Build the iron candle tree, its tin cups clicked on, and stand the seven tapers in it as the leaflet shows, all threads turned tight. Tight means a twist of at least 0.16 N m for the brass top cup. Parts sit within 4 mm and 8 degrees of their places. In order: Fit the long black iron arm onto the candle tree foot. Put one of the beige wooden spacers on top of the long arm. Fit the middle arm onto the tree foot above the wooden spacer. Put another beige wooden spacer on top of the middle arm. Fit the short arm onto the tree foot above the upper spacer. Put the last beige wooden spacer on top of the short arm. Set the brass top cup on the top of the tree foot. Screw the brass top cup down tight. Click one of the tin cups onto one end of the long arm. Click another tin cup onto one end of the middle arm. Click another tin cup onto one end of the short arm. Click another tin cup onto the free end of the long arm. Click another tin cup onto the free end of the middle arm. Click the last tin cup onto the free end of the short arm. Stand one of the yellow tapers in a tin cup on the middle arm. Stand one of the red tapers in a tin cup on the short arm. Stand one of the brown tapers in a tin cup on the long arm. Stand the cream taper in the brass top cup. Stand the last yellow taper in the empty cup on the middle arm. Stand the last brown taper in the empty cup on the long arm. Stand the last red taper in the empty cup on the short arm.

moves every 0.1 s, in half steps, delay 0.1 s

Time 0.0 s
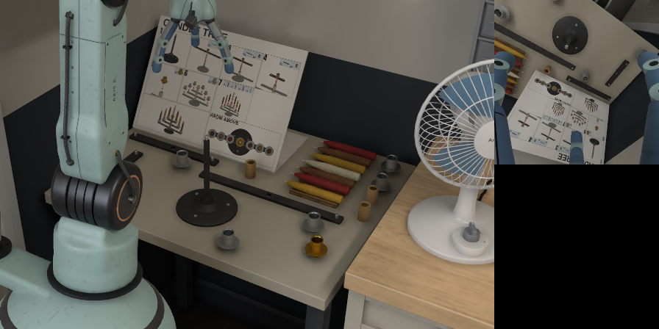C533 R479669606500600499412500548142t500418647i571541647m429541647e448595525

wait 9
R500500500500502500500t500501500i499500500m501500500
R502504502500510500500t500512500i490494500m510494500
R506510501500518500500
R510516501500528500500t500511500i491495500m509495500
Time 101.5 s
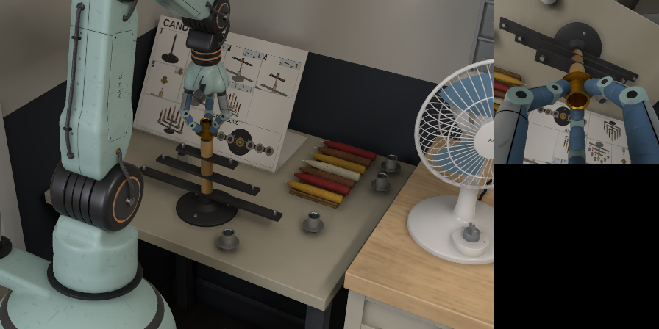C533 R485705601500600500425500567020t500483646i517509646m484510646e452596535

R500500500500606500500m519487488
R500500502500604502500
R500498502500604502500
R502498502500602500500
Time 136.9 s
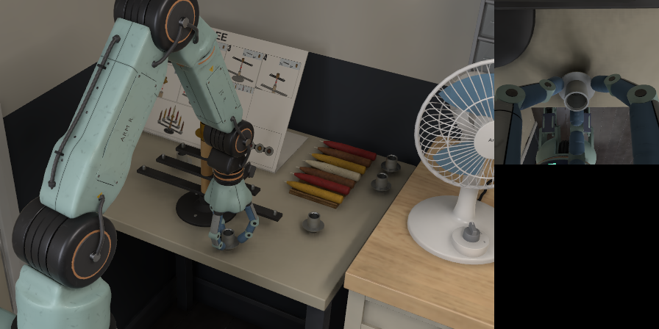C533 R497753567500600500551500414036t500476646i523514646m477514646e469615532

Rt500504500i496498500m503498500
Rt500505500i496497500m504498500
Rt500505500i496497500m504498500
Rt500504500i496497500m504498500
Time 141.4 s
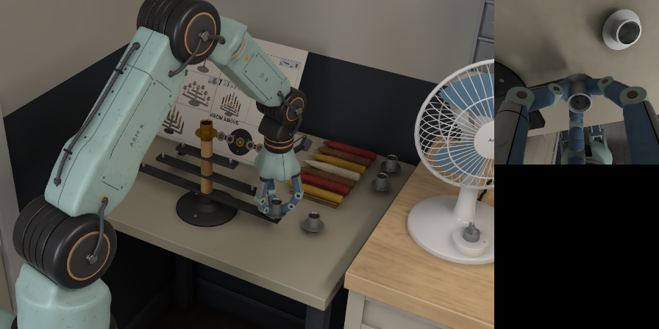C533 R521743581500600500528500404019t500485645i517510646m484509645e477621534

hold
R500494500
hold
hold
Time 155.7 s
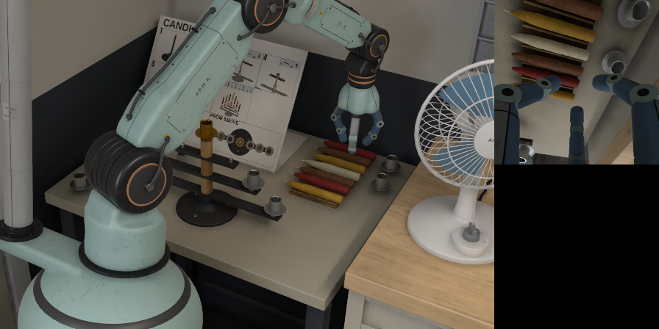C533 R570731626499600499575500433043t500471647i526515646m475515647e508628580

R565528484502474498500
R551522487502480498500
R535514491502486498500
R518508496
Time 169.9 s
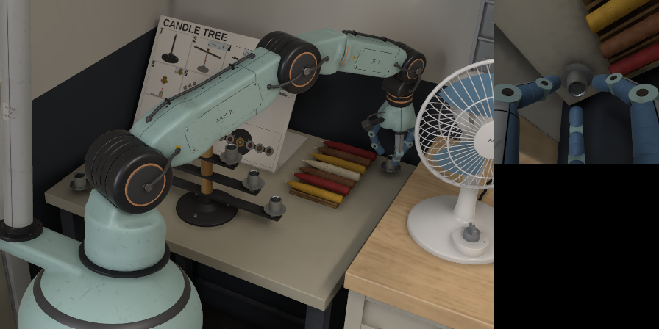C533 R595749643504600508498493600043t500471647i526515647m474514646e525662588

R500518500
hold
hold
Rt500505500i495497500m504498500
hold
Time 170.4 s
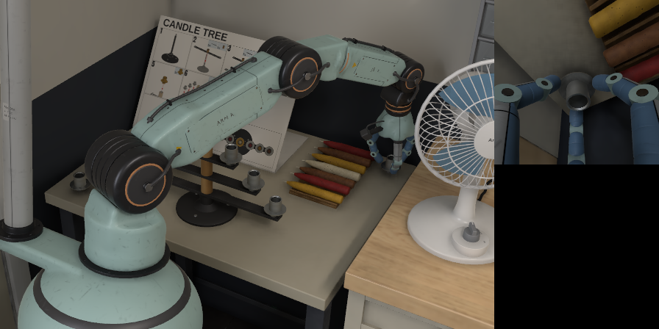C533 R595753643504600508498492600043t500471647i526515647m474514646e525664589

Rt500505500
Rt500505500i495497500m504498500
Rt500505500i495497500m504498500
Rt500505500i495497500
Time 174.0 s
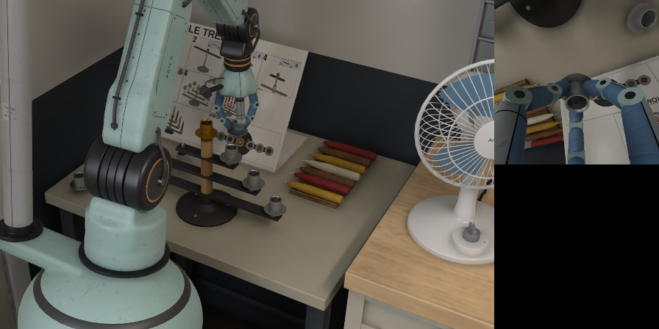C533 R498725633501600498483502598019t500483645i515509646m483509645e473605573

R396496484500496502500
R398498481500494502500
R398500479502494502500
R397502476502494502500
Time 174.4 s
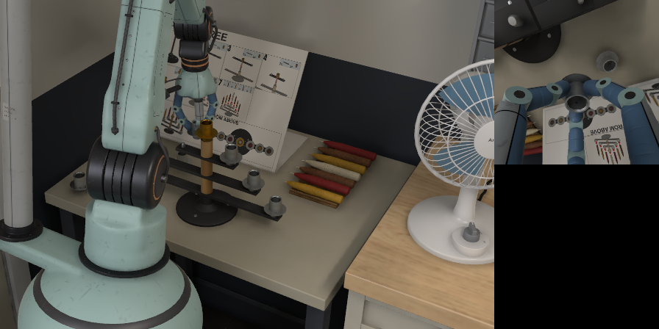C533 R475724630501600498478502598019t500483645i515509646m483509645e466602567

R403504473500494504500
R411508472500494504500t500522487m531486480
R431508476500494502500
R452506482500496502500
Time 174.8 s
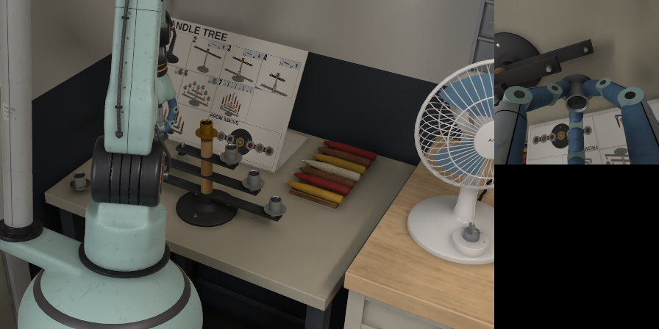C533 R454725624501600500474501597019t500483645i515509646m483509645e461600563

R475504492t500520489i473483480m528487483
R494502499500500502500t500519490i474484481m526488484
R500500500
hold
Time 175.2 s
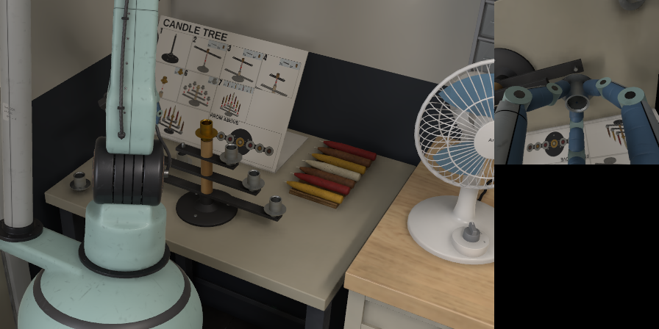C533 R447726621500600500472500596020t500483645i515509646m483510645e460600563

hold
hold
R500526500504500500500
R502552498506500497500
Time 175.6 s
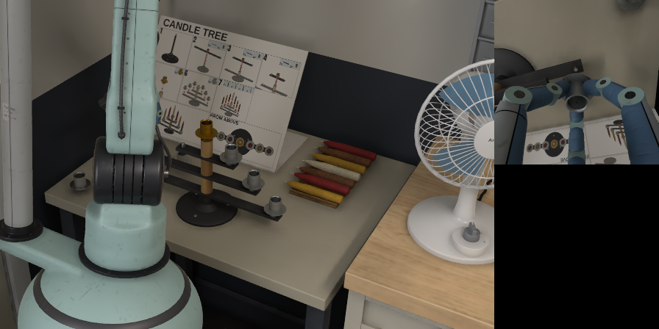C533 R447726622500600500472500596020t500483645i515508646m483510645e460599563

R502556498506500495500t500520489i472484480m527487483
R500548498506500497500t500523487i470482477m530485480
R500538498
R500532500502500498500
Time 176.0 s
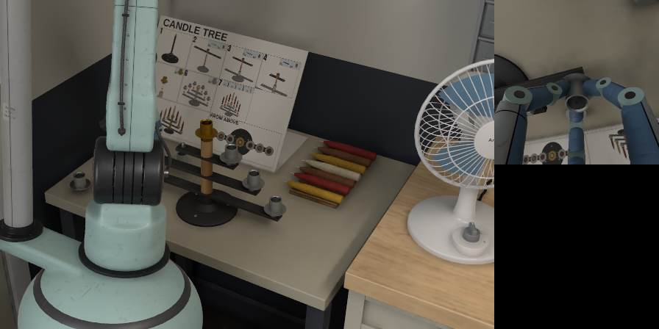C533 R447738621502600504472496596019t500483645i515509646m483510645e459602570

R498526502497500494500t500522487
R496522502495500490500
R498522502497500492500
R500524500
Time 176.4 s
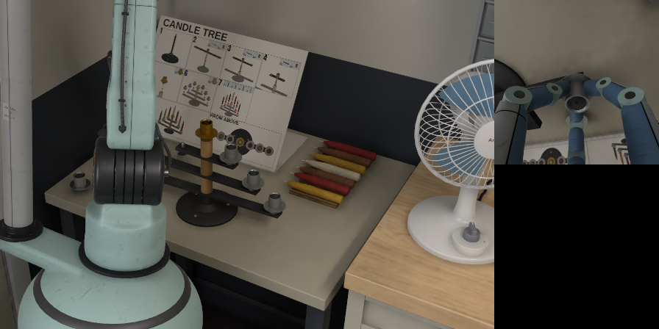C533 R447743621507600502472500596019t500483645i515509645m483510645e457605576

R500528500
R502532500i471483478m529483480
hold
hold
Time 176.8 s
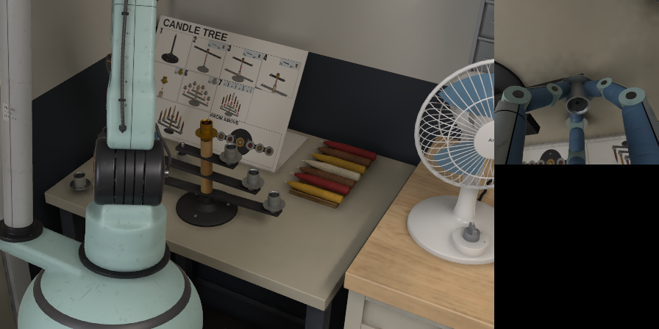C533 R447744621507600503472499596019t500484643i514510645m483510645e456606578

R500514500
R500500500
R502492500500500504500
R504484498505500510500
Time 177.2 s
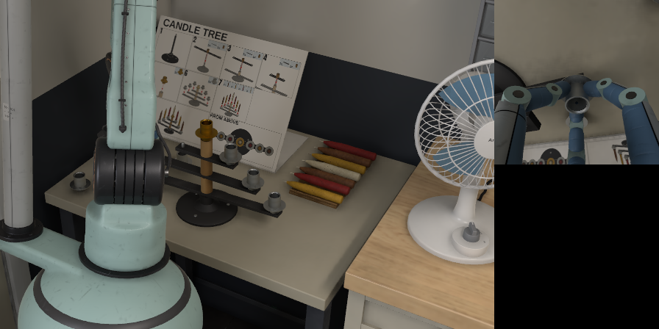C533 R447743621507600502472500596019t500484644i514509645m483510645e457606577

R504480498507500511500
R504482498505500510500
R502488500
R502494500502502502500
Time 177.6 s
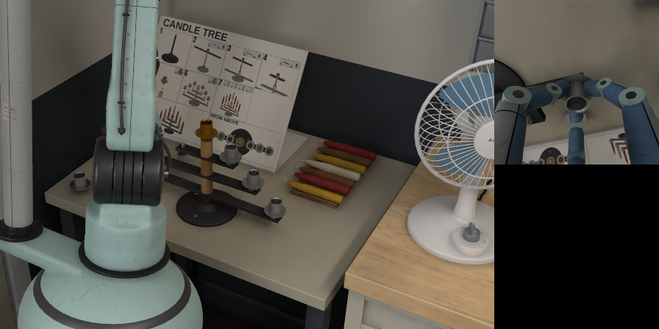C533 R448740621500600506472494596019t500483644i514509645m483510645e459603572

hold
R500498500500500500500
hold
hold
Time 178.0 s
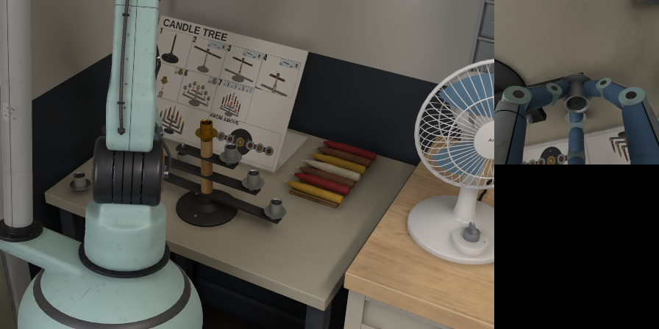C533 R448739621499600506472494596019t500483644i514509645m483510645e459603571

R498506500498500496500
R496510500497500492500t500518491i477487486m523487486
R498508500t500506497i492495496m508495496
Rt500499500i501500500m499500500
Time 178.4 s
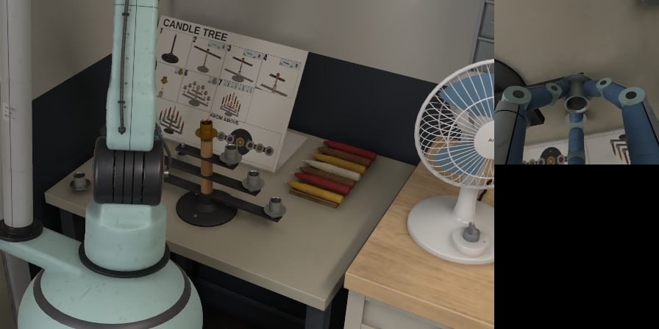C533 R447741621503600505472496596020t500483645i514509645m482510645e458604573

R500500500t500497500i502501500m497501500
Rt500495500i504502500m496502500
Rt500490501i509505500m493504500
Ri509505501
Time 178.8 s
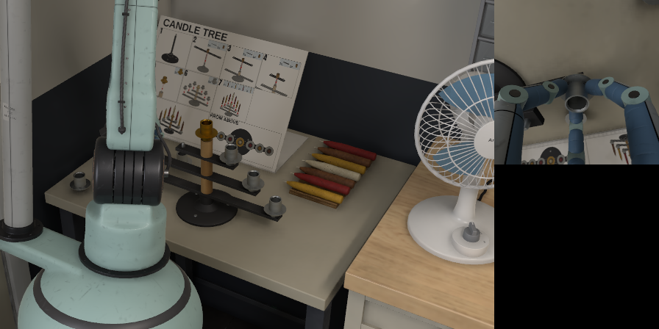C533 R447741621503600505472496596027t500479645i518511645m479511646e458604573

Ri507503501m496503501
R500496500t500497501i503501501
R500472498
R494448501
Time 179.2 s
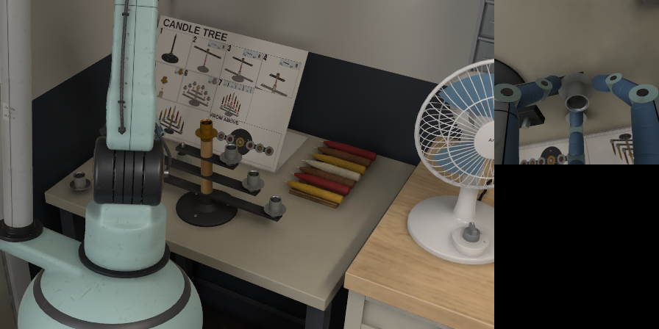C533 R447740621503600505472496596043t500471646i525514646m474515647e458604573

R473442517498500500500
R451450539496498502500
R435472558
R430492565498498502500
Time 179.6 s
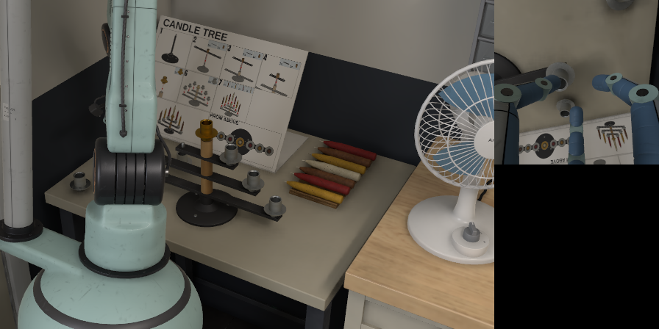C533 R440728627502600504471497596043t500470646i525515647m474515647e458601567

R443504554
R462506540500500502500
R482504522
R495500507500500502500
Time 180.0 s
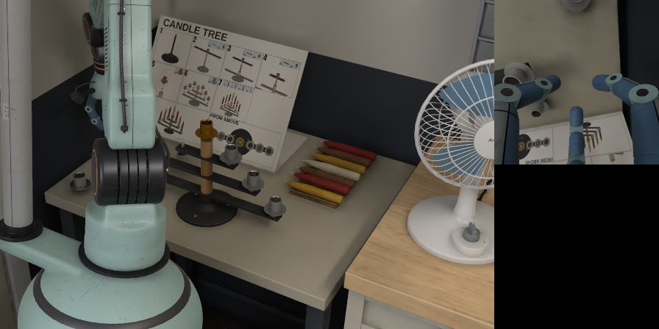C533 R429729637501600503471498596043t500470646i526515647m474515647e452605576

hold
R500500500
B499500500
B492496500
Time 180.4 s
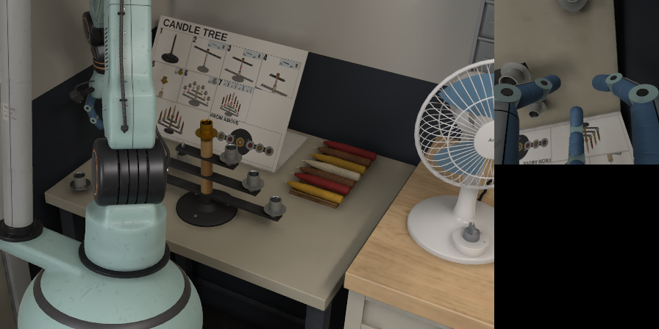C533 R429729638501600503471497596043t500470646i525515647m474515647e452606577

B480490500
B467483501
B457477501
B451474501
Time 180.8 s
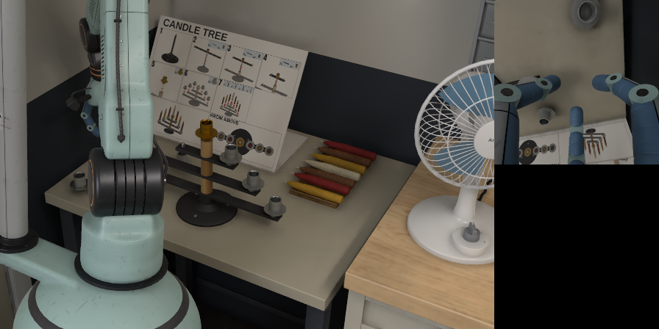C533 R428729626501600503471498596043t500470646i525515647m474515647e452606568

B449474501
B453477501
B460480500
B471485500
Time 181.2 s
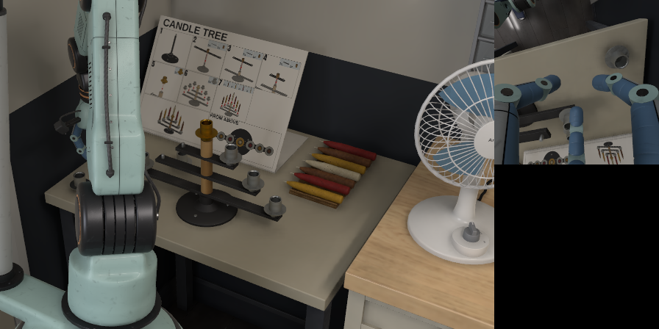C533 R427729602501600503470497595043t500470646i526515647m474515647e451606544

B485492500
hold
hold
hold
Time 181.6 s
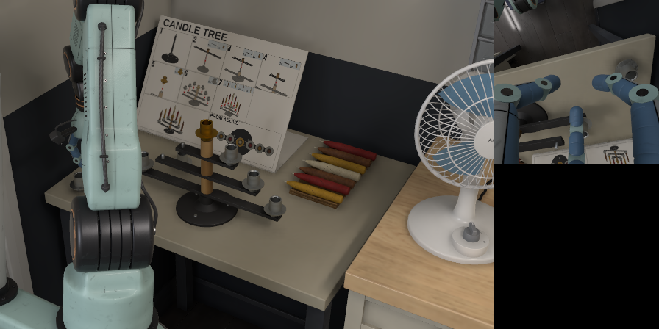C533 R427729595501600503470497595043t500470646i525515647m474515647e451606535

hold
hold
hold
hold
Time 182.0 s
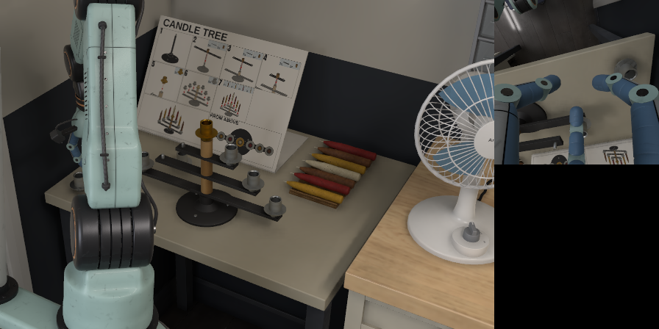C533 R427729596501600503470497595043t500470646i526515647m474515647e451606535

R488506517
R471514535498500500500
R459522552
R451524561498502500500
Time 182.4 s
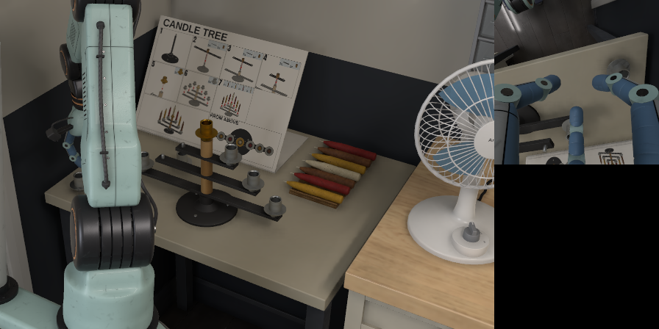C533 R424730599501600502470498595043t500470646i525515647m474515647e449608539

R450526563498502502500
R453524559498502502500
R464518546
R475512530
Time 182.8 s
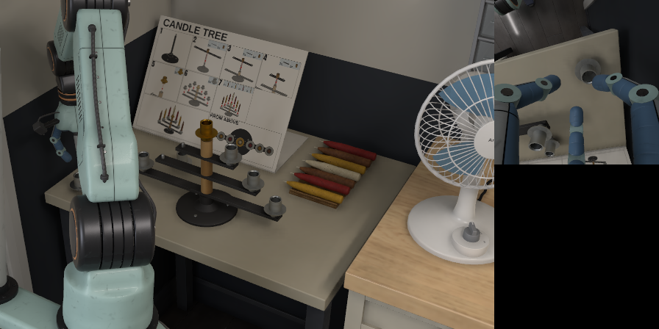C533 R413736614500600500472500596043t500470646i525515647m474515647e442618551

R487506515
hold
R500500500
hold
hold
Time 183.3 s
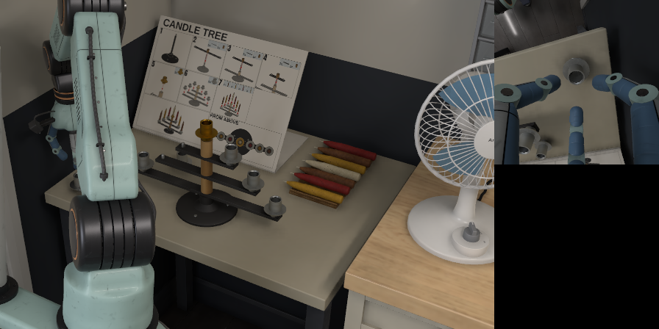C533 R410738617500600500472500596043t500470646i525515647m474515647e440621554

hold
R500500502
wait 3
R502524500
R502548500
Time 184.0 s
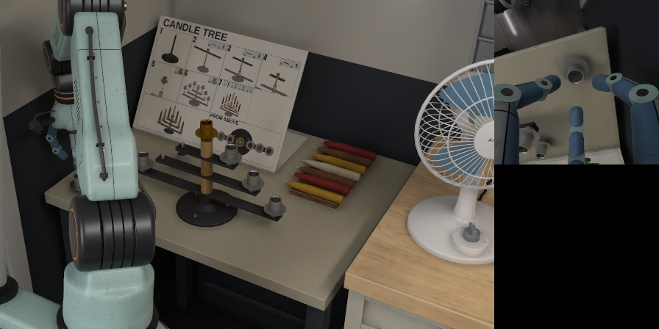C533 R410738617500600500472500596043t500470646i525515647m474515647e440621554

R502558502
R502554502
R502544500
R500532500
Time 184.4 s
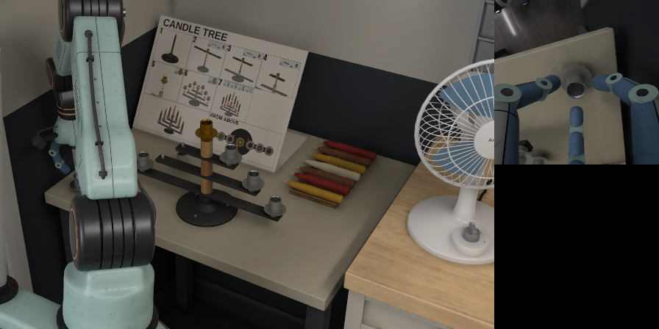C533 R411749617500600500472500596043t500470646i525515647m474515647e438626559

R500518500
hold
hold
Rt500505500i496498500m505497500
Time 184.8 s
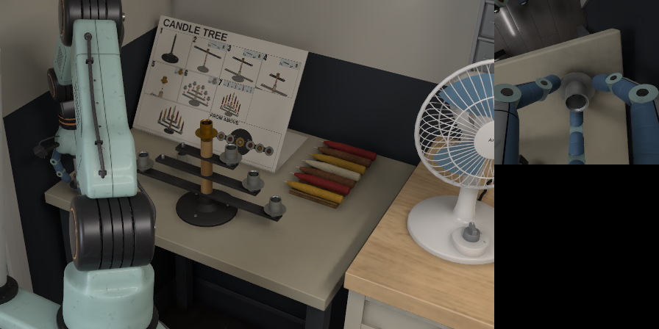C533 R411753617500600500472500596043t500470646i525515647m474515647e438628561

hold
Rt500505500i496498500
Rt500505500i495497500m505497500
Rt500505500m505497500
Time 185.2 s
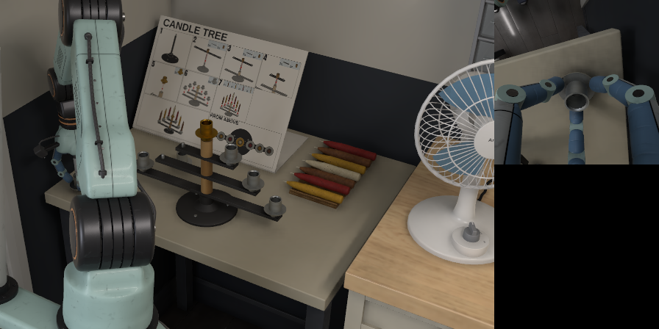C533 R411753617500600500472500596034t500475646i522513647m478512647e438628561

Rt500505500i496497500m505497500
Rt500505500i495497500m500500499
Rt500499500i498499500
Rt500510496i488493494m514492493
Rt500517491i479487486m523487487
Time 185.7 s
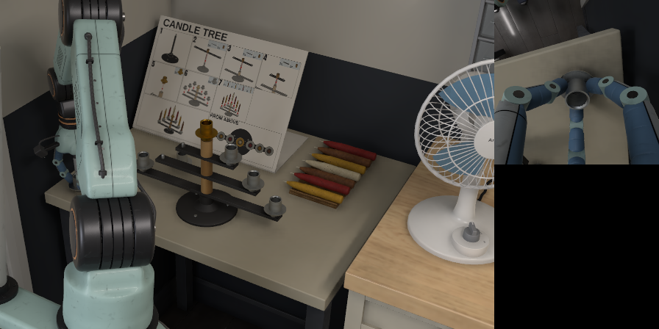C533 R411753617500600500472500596026t500479647i518511647m481511647e438628561

Rt500513494i486491492m516491493
Rt500514493i484491491m516491492
Rt500516492i481489489m519489490
Rt500518491i480488487m521487487
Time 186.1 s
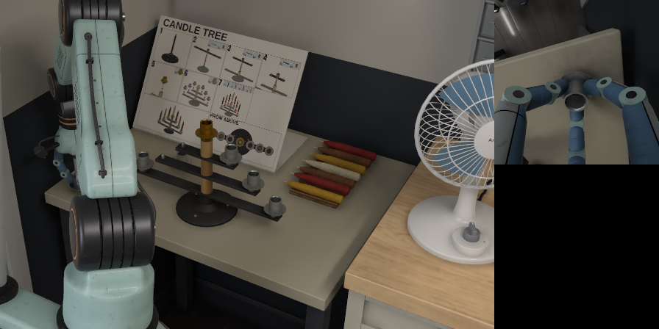C533 R411753617500600500472500596020t500481646i516509646m485509645e438628561

hold
R500496500
R500474500
R504450500
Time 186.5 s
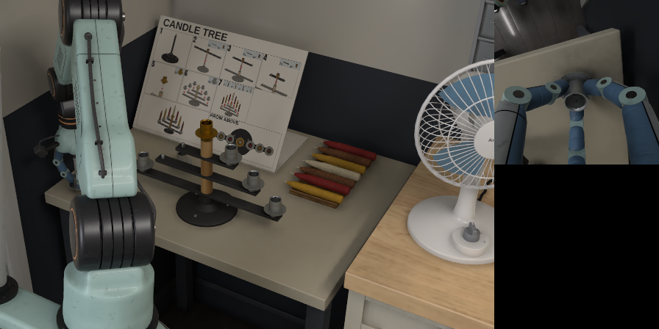C533 R411752617500600500472500596020t500481646i516509646m485509645e438628561

R530436497498504500500
R558434497498510500500
R576436499500512500500
R584440498500512500500
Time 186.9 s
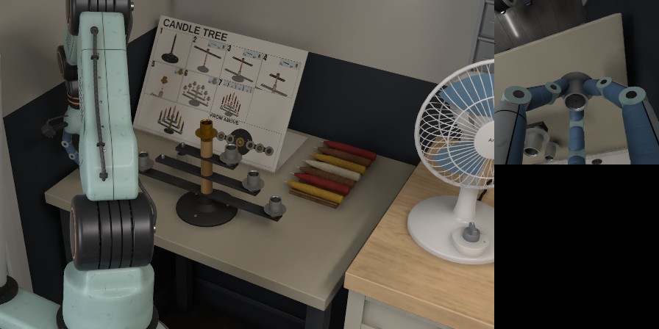C533 R419739616500600500476500597020t500481646i516509646m485509645e443621555

R586444496498514500500t500519490i479487486m522486486
R588446496498514498500
R590446498500514498500
R588448498500514498500
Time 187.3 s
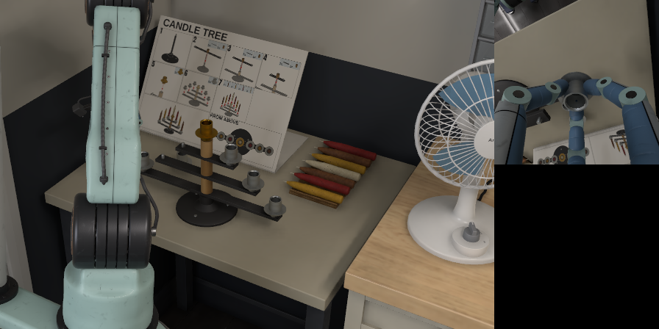C533 R438726616500600500486500599020t500481646i516509646m485509645e452614547

R582452496500512498500
R578454497500512500500t500518491i480488488m520486487
R562462496500510500500i481488488
R542474498500506498500
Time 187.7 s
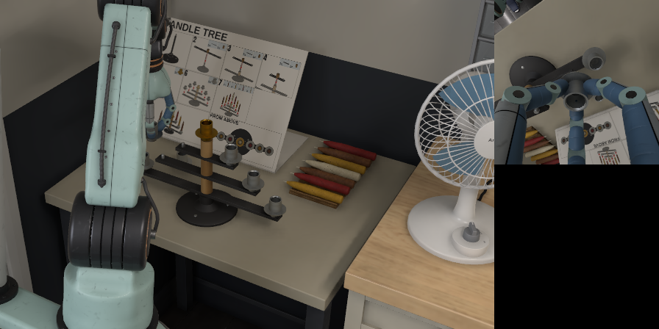C533 R456716615499600500496500600020t500481646i516509646m485508645e459609540

R520488500
hold
R500500500
hold
R500504500
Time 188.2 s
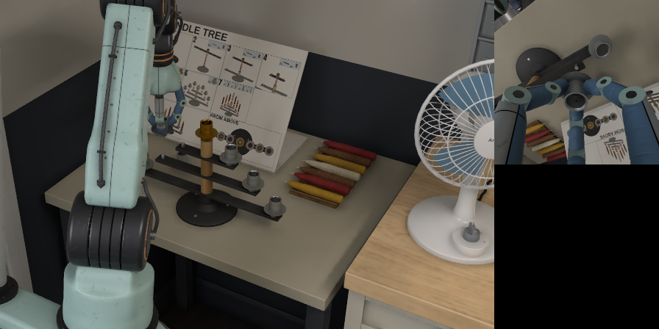C533 R460713615500600500497500600020t500481646i516508646m485508645e461608539

R498528500500500498500
R498550502500500496500
R498556502502500496500
R498550502502500496500
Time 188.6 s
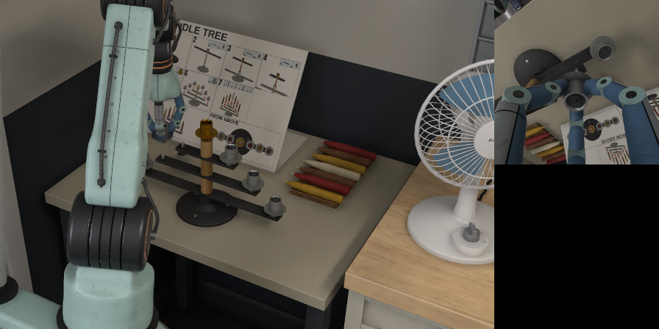C533 R460718615501600500497500600020t500481646i516508646m485508645e461610541

R498542498t500520489i478486486m523484484
R498532500500500498500t500518491i481487488m520486487
R498524502497500494500
R496518502495500490500
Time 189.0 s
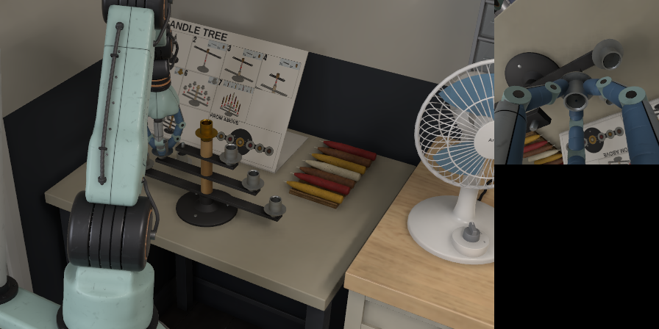C533 R459729615504600500497500600020t500481646i516508646m485508645e460613546

R498518500
R500522500498500496500t500519490i480487487m521485485
R500528500t500521488i477485484m524483482
R502534500t500523487i472485480m528484480
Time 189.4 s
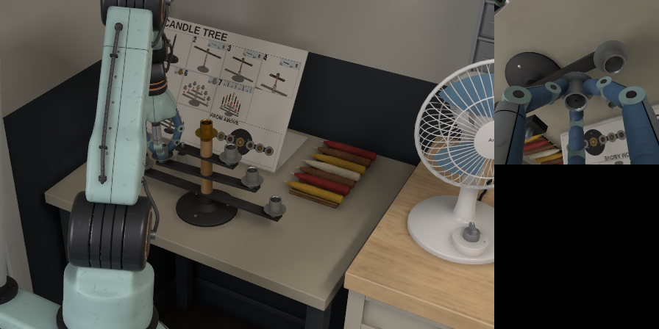C533 R459731615509600498497503600020t500481646i516508645m485508645e459615548

Rt500524486i471484479m529484478
Rt500524487m529484479
R500518500
R500504500500500500500
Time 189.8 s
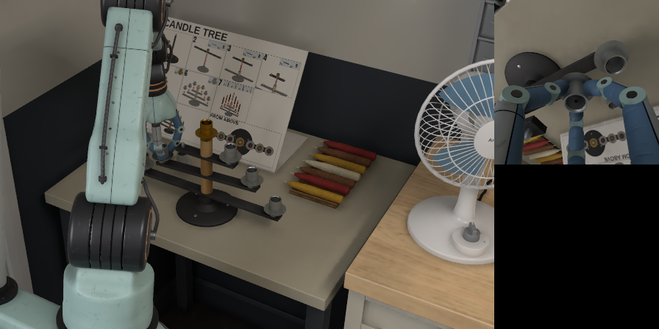C533 R459732615509600497497503600019t500482645i515509644m485508645e459615549

R502496498505500506500
R504486498507500509500
R504484498507500511500
R504488498507500509500t500519491i477487486m523487486
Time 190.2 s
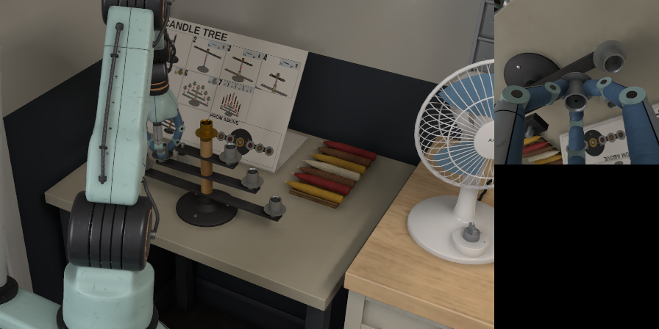C533 R459730615505600499497501600019t500481645i515508645m485508645e460614547

R504492500t500517493i480489488m521488488
R502496500500500502500t500517492
Ri479488487m521488487
hold
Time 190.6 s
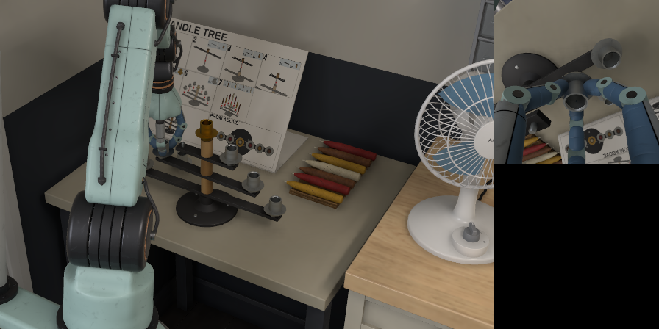C533 R460728615501600502497498600020t500481646i516509645m485509645e461612544

hold
R498504500498500496500
R498508502495500494500t500513494i484491491m516490491
R498506502t500504498i494497497m506497497
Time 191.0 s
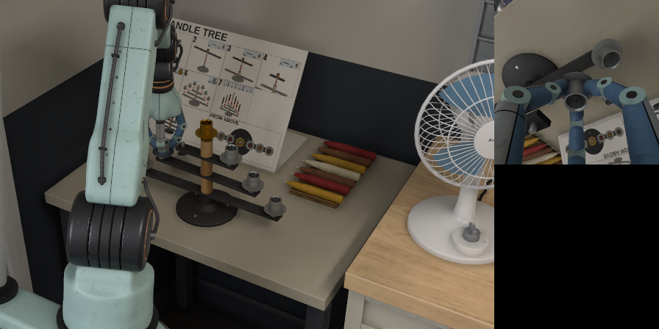C533 R460729615501600501497499600020t500481646i516509645m485509645e461612545

Rt500499500i501500500m499500500
Rt500497500i503502500m497502500
Rt500495500i504502500m496502500
Rt500491500i508505500m491505500
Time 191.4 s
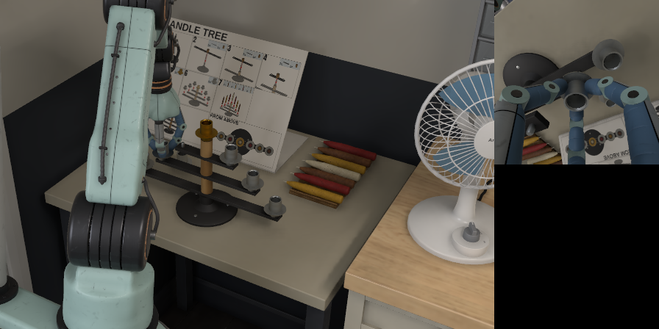C533 R460729615503600500497500600024t500479646i518510646m483510646e460613546

hold
Rt500495501i505503501
R500496500m497502501
R498478500498500500500i501501501
